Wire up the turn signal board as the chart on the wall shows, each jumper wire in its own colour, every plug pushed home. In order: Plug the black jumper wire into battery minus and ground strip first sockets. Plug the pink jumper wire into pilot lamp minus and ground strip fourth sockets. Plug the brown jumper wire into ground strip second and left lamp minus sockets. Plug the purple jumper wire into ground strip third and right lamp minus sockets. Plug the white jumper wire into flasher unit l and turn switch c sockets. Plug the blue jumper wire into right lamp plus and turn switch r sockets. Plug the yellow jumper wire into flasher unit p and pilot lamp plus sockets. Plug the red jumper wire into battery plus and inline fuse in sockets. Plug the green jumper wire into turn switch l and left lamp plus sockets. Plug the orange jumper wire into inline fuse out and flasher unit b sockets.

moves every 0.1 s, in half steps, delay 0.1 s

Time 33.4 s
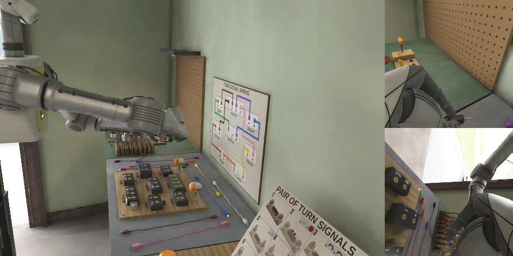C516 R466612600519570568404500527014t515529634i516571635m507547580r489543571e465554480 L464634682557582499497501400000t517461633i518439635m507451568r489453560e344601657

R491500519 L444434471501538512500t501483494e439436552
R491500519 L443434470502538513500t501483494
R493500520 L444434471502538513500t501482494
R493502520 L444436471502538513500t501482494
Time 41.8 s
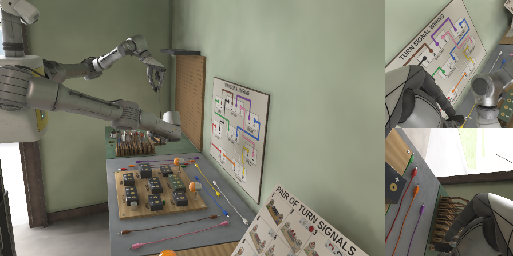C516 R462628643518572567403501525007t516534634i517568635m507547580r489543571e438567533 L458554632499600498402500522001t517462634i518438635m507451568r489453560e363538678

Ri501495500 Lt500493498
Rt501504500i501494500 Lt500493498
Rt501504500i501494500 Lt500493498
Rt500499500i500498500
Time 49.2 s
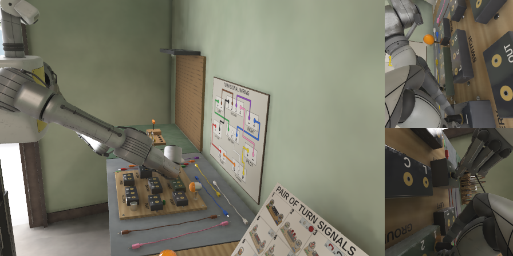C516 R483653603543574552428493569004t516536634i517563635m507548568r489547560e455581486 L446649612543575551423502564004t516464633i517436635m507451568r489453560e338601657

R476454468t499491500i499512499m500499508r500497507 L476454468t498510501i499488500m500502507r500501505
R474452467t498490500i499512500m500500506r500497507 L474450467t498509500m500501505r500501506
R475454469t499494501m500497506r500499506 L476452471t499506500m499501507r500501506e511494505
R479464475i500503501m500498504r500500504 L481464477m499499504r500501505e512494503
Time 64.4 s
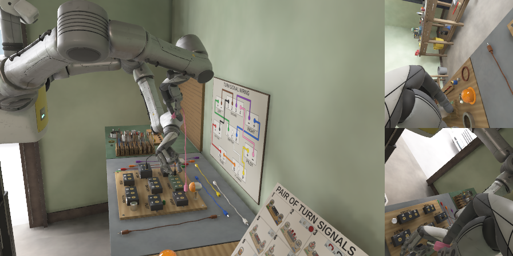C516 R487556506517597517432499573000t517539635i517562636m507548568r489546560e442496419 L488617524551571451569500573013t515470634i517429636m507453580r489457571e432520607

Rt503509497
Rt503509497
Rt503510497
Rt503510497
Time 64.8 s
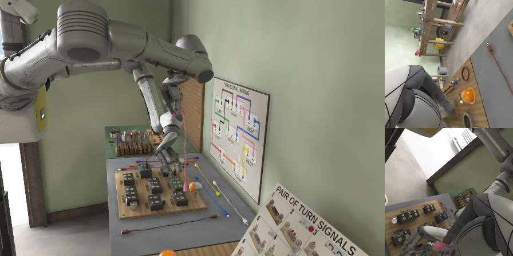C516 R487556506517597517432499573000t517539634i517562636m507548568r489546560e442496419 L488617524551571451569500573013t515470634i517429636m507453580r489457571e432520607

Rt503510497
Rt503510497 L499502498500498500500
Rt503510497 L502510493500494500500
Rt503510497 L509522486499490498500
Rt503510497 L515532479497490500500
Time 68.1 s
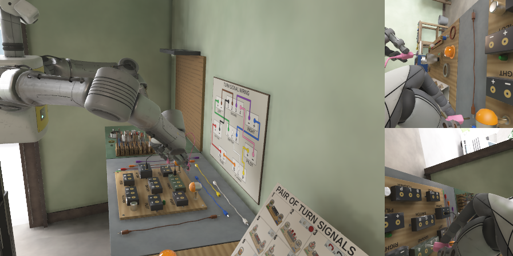C516 R479612534535581547421499561000t517540634i521561636m507548568r489546560e455534425 L499628565566574485522500598000t517462634i517440635m507452568r489453560e417536640

R479594535513494488500 L494510566501482502500t502480493
R478588524510496490500 L487522547500486500500t502480493
R475582516508496494500 L481534529500490500500t502480493
R472574506505498496500t505520493i500479491 L475546513500494500500t502480493
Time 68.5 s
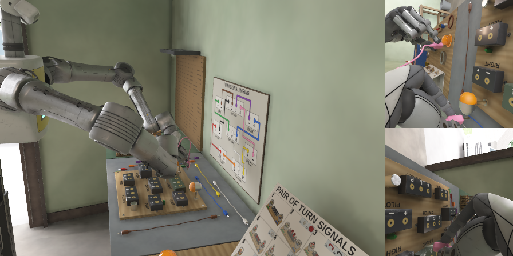C516 R475631540538575554418500558000t517539634i521561636m507548568r489546560e455553428 L498632577566575492512500599000t517462634i517440635m507452568r489453560e410544648

R472566499t505514496i499484494 L471554501t502480493
R474558495t504509497i499490496 L469554495t502480493
R476548495t504510497i501491497 L472548493t502480493
R482534496t504511497 L478536494t502480493
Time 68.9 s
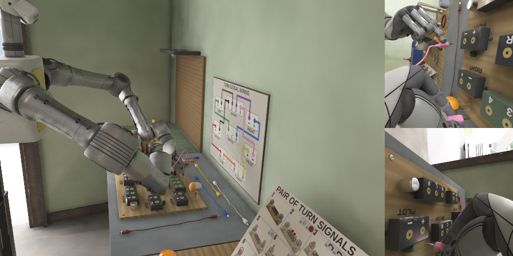C516 R470644540538574555418500557000t517538635i517562636m507548568r489546560e452564427 L492643576566575493511500599000t517462634i517440635m507452568r489453560e405557651

R486524498t504511497 L485524496t502480493
R492514499t504510497 L490512497t502480493
Rt504510497 Lt502480493
Rt504510497 L496500498t502480493
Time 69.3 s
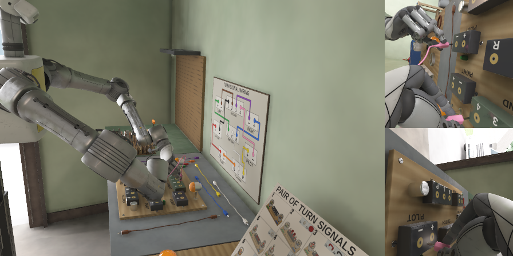C516 R469647540538574555418500557000t517539635i517562636m507548568r489546560e451567427 L491647576566574493511500599000t517462634i517440635m507452568r489453560e403561651

Rt504510497 Lt502480493
Rt504510497 Lt502480493
Rt504510497 Lt502480493
Rt504510497 Lt502480493
R498498497t504510497 L498498497t502480493
Rt504510497 Lt502480493
R499498498t504510497 Lt502480493
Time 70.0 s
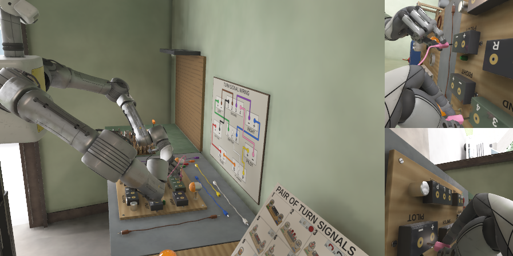C516 R469647539538574555418500557000t517539635i517562636m507548568r489546560e451567427 L491647576566575493511500599000t517462634i517439635m507452568r489453560e403562650

Rt504510497 Lt502480493
Rt504510497 Lt502480493
Rt504510498 L496500501t501481493i503518493
R497502500501500502500t503509498i501491497r500500501 L495504504497500500500t501483494i503516494
R498508497502500503500t503508498i501492498m500500501 L498508507494500499500t502484495
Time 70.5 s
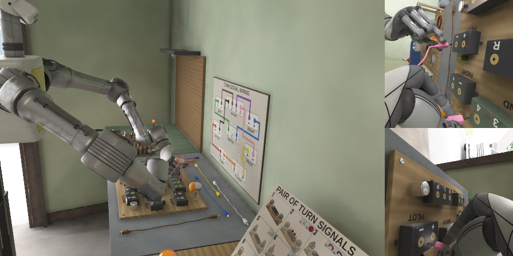C516 R469647539538574555418500557000t517539635i517562636m507548568r489546560e450567427 L490647576566574493511500599000t517462634i517439635m507452568r489453560e403562651

R498510497t503508498r500500502 L498510507494500499500t501485495i502515494
R497508500501500502500t503508498m500500502 L498510504t501486496i502514495
R497508500t503507498i501492497r500499501 L497510500t501486496
R497508500t503507498r500499501 L497508500t501486495
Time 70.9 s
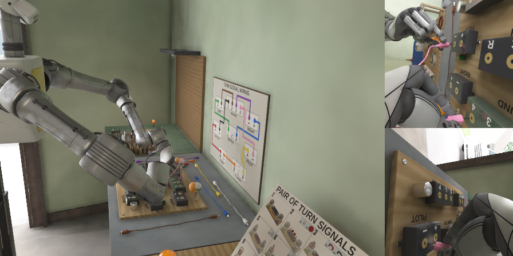C516 R469649539537574556418497557001t516539635i517562636m507548569r489546562e449570427 L491650577566574490511503599000t516462634i517439636m507452568r489453560e403563650

Rt503507498m500500501 L497504500t501487495i502514495
R497502500t503508498i501493498r500500501 L496502501t501487496
R495500496t503508498 Lt501487496i502513495
R492500493t503508498 Lt501487496
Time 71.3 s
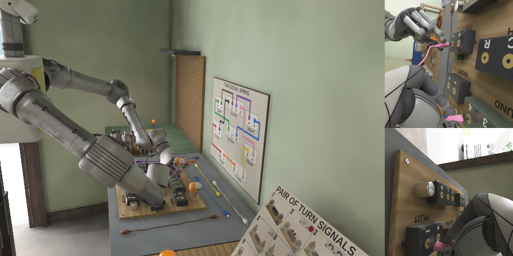C516 R469651539537574556418497557001t516538635i517562636m507548570r489546563e449570427 L490651577567574490511503599000t517462634i517439636m507452568r489453560e403564650

R491500492t503507498m500500501 Lt501487496
R492502493t503507498 L496502501t501487496
R495504494t503508497i501491497 L496504501t501487496
R496504495t503507498i501493498 Lt501487496
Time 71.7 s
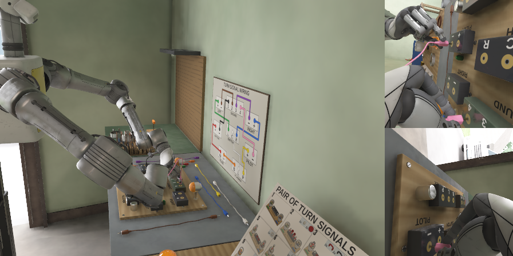C516 R468651537537574556418497557000t517539635i517563636m507548571r489546563e448570425 L490651577567574490511503599000t517462634i517439635m507452568r489453560e403564650

Rt503507498 Lt501487496
Rt502507499 L497502500t501487496
Rt502507499 Lt501487496
Rt502507498i501492497 Lt501487496
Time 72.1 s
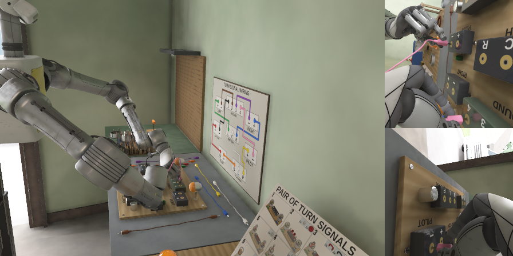C516 R467651536537574556418497557001t517539635i517563636m507548571r489546563e448571425 L490651577567574490511503599000t517462634i517439635m507452568r489453560e403564650

Rt503509497i502490497m500500499 Lt501487496
Rt503511496i502489496m500500498r500500499 Lt501487496
Rt503509497i502491497r500501498 Lt501487496
Rt503506499i501493498r500500499 Lt501487496
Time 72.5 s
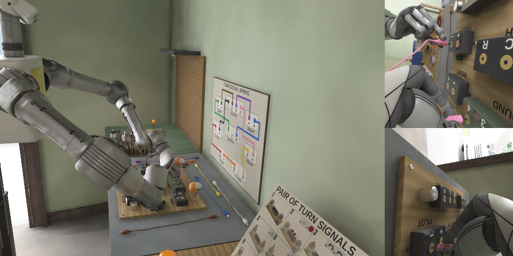C516 R467651537537574556418497557000t517539634i517562636m507548570r489546562e448571425 L490651577567574490511503599000t517462634i517439635m507452568r489453560e403564650

Rt503506499m500500501 Lt501487496
Rt502507499r500499501 Lt501487496
Rt503508498i501491498 Lt501487496
Rt503509497i501490497 Lt501487496
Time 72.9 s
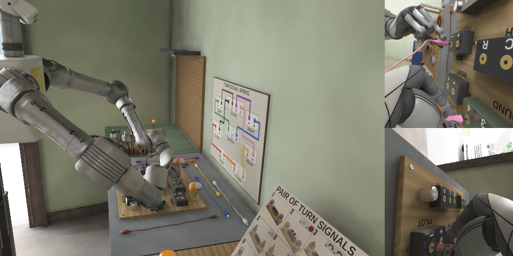C516 R467651537537574556418497557001t517539635i517563636m507548570r489545562e448571425 L490651577567574490511503599000t517462634i517439635m507452568r489453560e403564650

R498500501t504516494i503483493 Lt502478492i504522491m500500501r500501501
R498502501t505525489i505474488 L497504500t503468485i506531484
R498504501t504520493i504480492m500500498r500501499 L498506501t504467485
R500506500t504518494i503483493 L498508501t504468485i506532483m500500499r499500499
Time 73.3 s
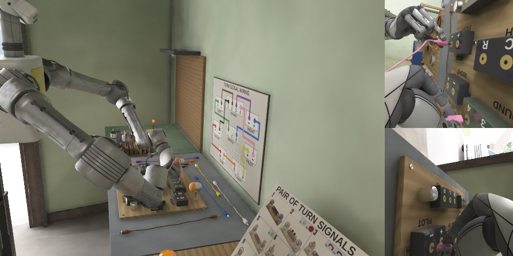C516 R467652537537574556418497557000t517539634i517561636m507548570r489545562e448571425 L490651577567574490511503599000t517461634i518439636m507452569r489454561e403564650

R501508502t504521492i503479491r500501498 L498510501t503469486
R501512502t504524491i502475489 L498510501t503469485r500499499
R501516502t505527489i505472487m500500499 L498512501t504469485
R502516503t505530487i505470485 L498516501t504469485
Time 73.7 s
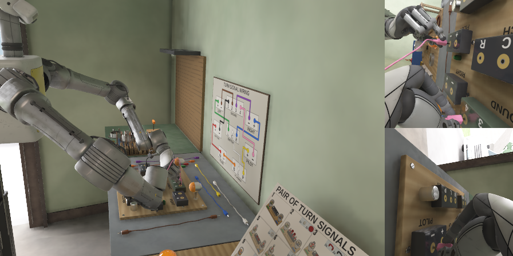C516 R467653537537574556418497557000t517540634i519562636m507548568r489546560e447572426 L490652577567574490511503599000t517460634i517439635m507452568r489453560e403565649

R502518503500500500500t506533485i506467482 L500520500t503469486
R501520504t506533485i507467483 L500522500t503469486
R502522503t504533484 L500522500t503469486
R504514505t504534484 L498520501500500503500t504469486
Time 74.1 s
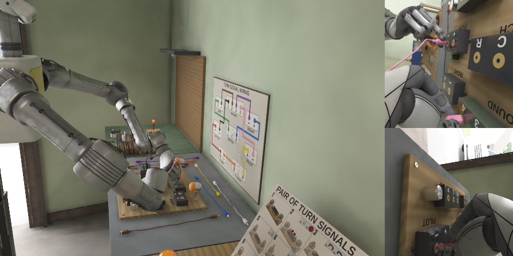C516 R468655537537574557418497557000t517540634i517561635m507548568r489546560e447574427 L490654577567573490511503599000t517461633i517439635m507452568r489453560e404566648

R502514503t504534484 Lt504469486
Rt504533484 L500520500t504469486
R502514503t504533484 Lt504469486
Rt504533484 Lt504468485
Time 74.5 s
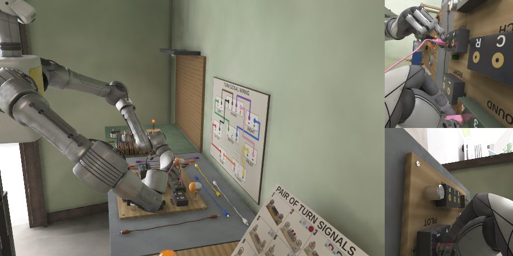C516 R468655537537574557418497557000t517540634i517561635m507548568r489546560e447574427 L490654577567574490511503599000t517461634i517440635m507452568r489453560e404566648

Rt504532485i506469484 Lt504468485
R502510503t502516494i503484494 Lt504468485
R502504503t500499500i500499500 Lt504469486
R502502503i500501500 Lt504469486
Lt504469485
R501494502t500500499i500500499 Lt504469485
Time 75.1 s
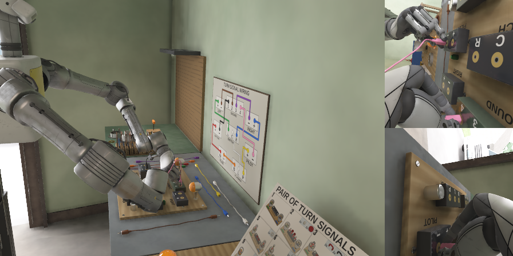C516 R468655537537574556418497557002t516538634i517563636m507548568r489546560e447574427 L490654577567574490511504599000t517461633i517439635m507452568r489453560e404566648

R498486501t500499500i500501500 Lt504469486
R498478501t499495500i499505500m500500501r500499501 Lt504469486
R498472501t499491500i499509500m500499505r500498505 Lt504469486
R498472501i499507500r500499506 Lt504469486
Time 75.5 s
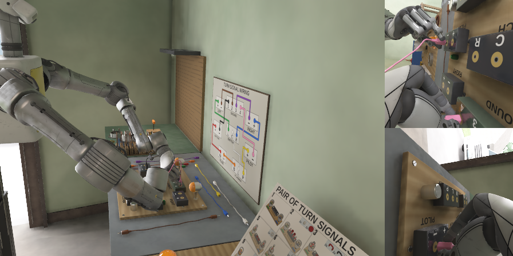C516 R468652538537574556418497557006t516535634i517567636m507548568r489546561e448571426 L490655577567574490511504599000t517461633i517439635m507452568r489453560e404566648

R498476501t499496500m499499508r500499506 Lt504469486
R498486501m499500505r500499506 Lt504469486
R500494500m499501504r500499505 Lt504469486
Ri500499500m500500502 Lt504469486
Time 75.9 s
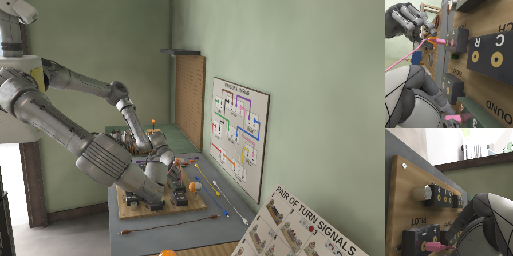C516 R468648538537574556418497557015t515529634i516572636m507547576r489544569e449569426 L490655577567574490511504599000t517461633i517440635m507452568r489453560e404566648

Rm500500502 Lt504469486
Rm500500502 Lt504469486
Rm500500502 Lt504469486
Rm500500502 Lt504469486
R501502502 Lt504469486
Lt504469486
Lt504469486
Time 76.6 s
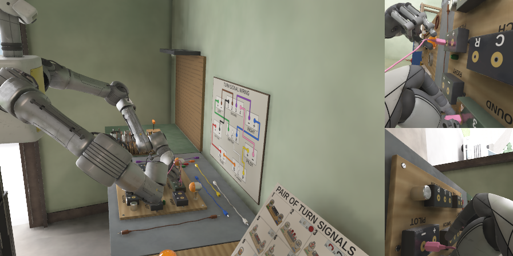C516 R468648538537574556418497557014t515529634i516572636m507547580r489544571e449569426 L490655577567574490511504599000t517461633i517440635m507452568r489453560e404566648

Lt504469486
Lt504469486
Rt500502500i500497500 Lt504469486
R500502500t501505500i500495500 Lt504469486
Ri501494500 Lt504469486
Rt501504500i501494500 Lt504469486
Rt501504500i501494500 Lt504469486
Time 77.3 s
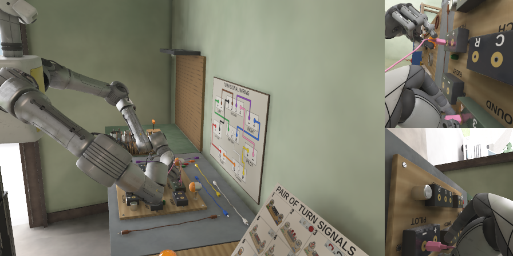C516 R468649538537574556418497557007t516533634i517567636m507547580r489544571e449569426 L490655577567574490511504599000t517461633i517440635m507452568r489453560e404566648

Ri500494500 Lt504469486
Rt500504500i500494500 Lt504469486
Rt500504500i500494499 Lt504469486
Rt501504500i501494499 Lt504469486
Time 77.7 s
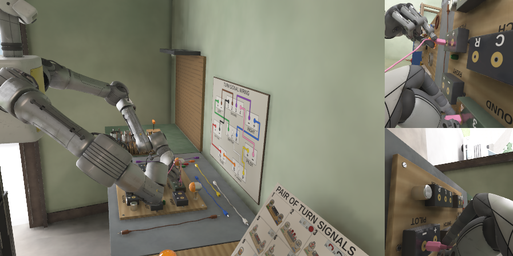C516 R468649538537574556418497557000t516538634i517560636m507547580r489544571e449569426 L490655577567574490511504599000t517461633i517440635m507452568r489453560e404566648

Rt500502500i500498499 Lt504469486
Rt501512496i502486495m500500499r500500499 Lt504469486
Rt503524490i505475488m500500496r500500497 Lt504469486
R501502502t504533484i507466482 Lt504469486
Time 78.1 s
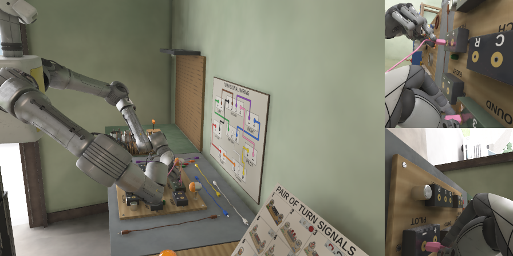C516 R468649538537574556418497557000t517540634i518557636m507547579r489544570e449569426 L490655577567574490511504599000t517461633i517440635m507452568r489453560e404566648

R501506502t504532485m500500497r500500497 Lt504469486
R500510500t504531485m500500497r500500497 Lt504469486
R502516499t504531485m500500497r500500497 Lt504469486
R502522499t504532485i507466482m500500497r500500497 Lt504468486
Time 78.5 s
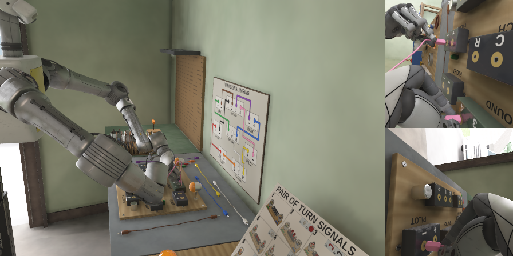C516 R468649538537574557418497557000t517541634i518557636m507547575r489544566e449570426 L490655577567574490511504599000t517461633i517440635m507452568r489453560e404566648

R502528499t504531485m500500497r500501497 Lt504468486
R502532499t503531485i507465481m500500497r500501497 Lt504468486
R502528499t503532485i507465481m500500497r500501497 Lt504468485
R503532500t504532485m500500497r500501498 Lt504468485
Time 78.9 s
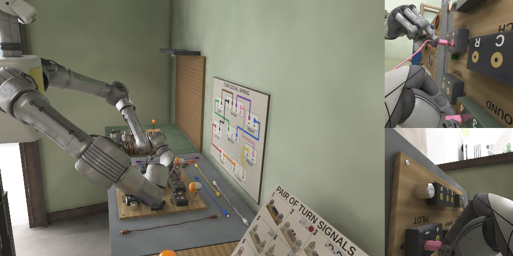C516 R468650538537573557418497557000t517542633i518557636m507547571r489545563e448571427 L490654577567574490511503599000t517461634i517440635m507452568r489453560e404566648

Rt504532485m500501498r500501498 Lt504468485
Rt504532485m500501498r500502499 Lt504468485
Rt504532485m500501499 Lt504468485
Rt504532485 Lt504468485
R502528499t504531486i507466482 Lt502477491i504523490
R502518499t501519492i504479490m500499503r500498503 L500510500t500493498i501507498
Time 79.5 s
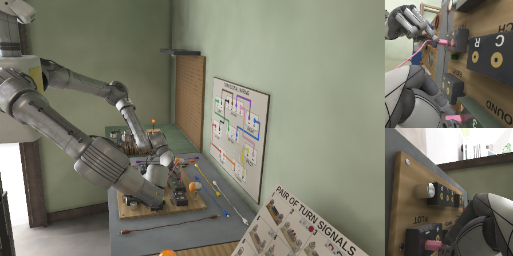C516 R468650538537573557418497557000t517542634i518557636m507548568r489547560e448572427 L490655577567574490511503599000t517461634i518440635m507452568r489453560e405566647

R502508499t499498499i500503498m500498508r500499505 L500504500t500501500i499500500
R500506500t498485500i499518499m500500509r500497508 Li499500500
R499504498t497482501i499520499r500499506 L497498500t500501500i500500499
R492492493t497483501i499519500m500501504r500499505 L488488501i500500499
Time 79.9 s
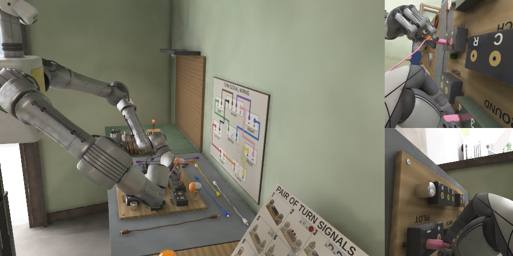C516 R469651538537574556418497557013t515530634i517571635m507548577r489544568e448571426 L491656577566575490511503599002t516463634i517437636m507452568r489453560e404566648

R485476486t499494500i499507500r500499503 L478476501t500503499i500498499
R479464478i500500501 L467464502t499506500i499493500m500500502r500502504
R477456472m500499501 L461454504t498509500i499488499m500501508r500501505
R476452468m500499501 L459452505t498510501i499488500m500500506r500501506
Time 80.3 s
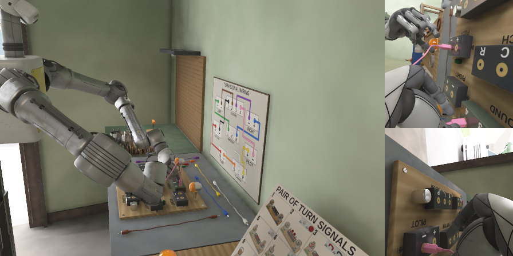C516 R466645534537574556418497558023t514524634i517578636m507547579r489543571e447565421 L485649578566574490511503599011t515469634i516430635m507452571r489455563e399564654

R478454469 L461454504i500493500m500500503r500501506
R482464476t500501501m500500501 L470464502m500502504r500501505
R488476484 L478476501t500501500m500502505r500502504
L488488501m499500505
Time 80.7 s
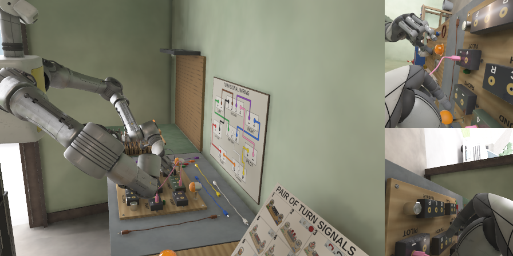C516 R462637529537574556418497557021t514525634i517577636m507547580r489543571e446558415 L479641578566574490511503599020t514475634i516423635m507454577r489456570e393561659

Lm499499502
R498500501 Lm500499501
hold
hold
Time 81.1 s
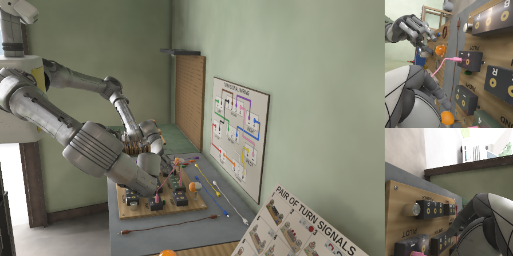C516 R462637528537574556418497557021t514525635i517577636m507547580r489543571e445558415 L479641579566574490511503599021t514475634i517423635m507453580r489457571e393561660

Lm500500501
R494498499
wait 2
R497496500 L497496500
R497486500 L497484500
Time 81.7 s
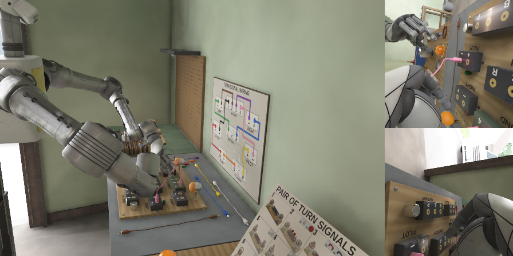C516 R462637528537574556418497557021t514525635i517577636m507547580r489543571e445558415 L479641579566574490511503599021t514475634i517423635m507453580r489457571e393561660

R497470500 L497466500
R497448500 L497446500e500468510
R498430501e510442497 L497432500e501456512
R497420500 L497436500e506452508
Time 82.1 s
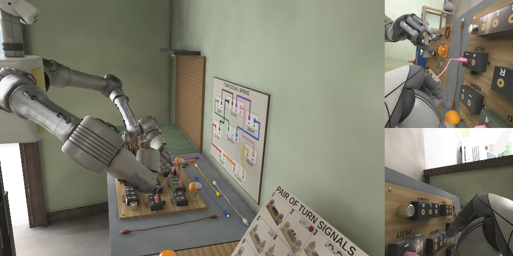C516 R462629528537574556418497557021t514525635i517577636m507547580r489543571e446550413 L479633578566574490511504599021t514475634i517423635m507453580r489457571e392555662

R497422500 L497452500e508458504
R497440500 L497476500e507476500
R498458501 Le506488498
R500478500
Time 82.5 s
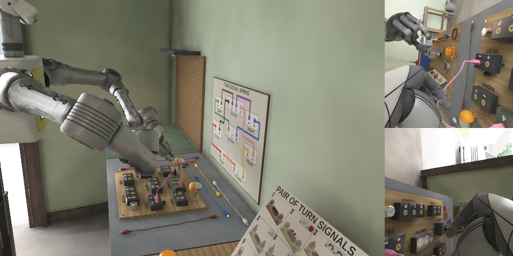C516 R462615528537574556418497557021t514525635i517577636m507547580r489543571e446540412 L479624579566574490511503599021t514475634i517423635m507453580r489457571e392550663

hold
hold
hold
B502504500
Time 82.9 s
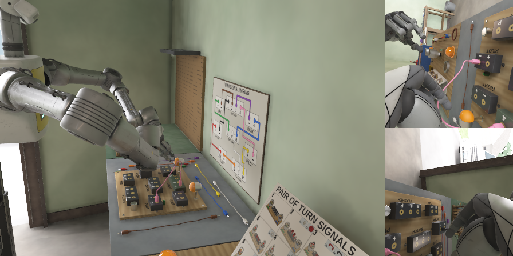C516 R462613528537574556418497557021t514525635i517577636m507547580r489543571e446539412 L479625579566574490511503599021t514475634i517423635m507453580r489457571e392550663

B508514500
B517527499
B525538499
B529543499
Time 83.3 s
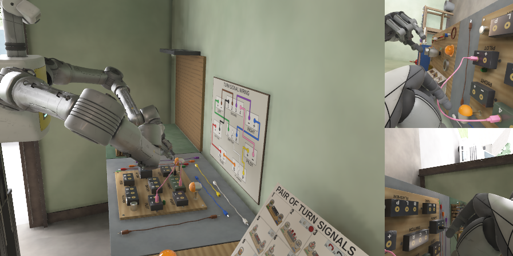C516 R465613538537574557418497557021t514525635i517577636m507547580r489543571e450539423 L482624588566574490511503599021t514475634i517423635m507453580r489457571e396550674

B528542499
B524535498
B515523499
hold
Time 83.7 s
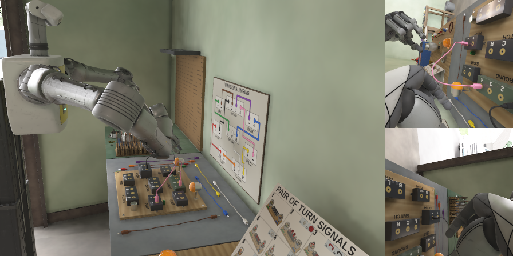C516 R471613557537575556418497558021t514525635i517577636m507547580r489543571e454539439 L488625607566574489512504599021t514475634i517423635m507453580r489457571e401550691

hold
hold
hold
hold
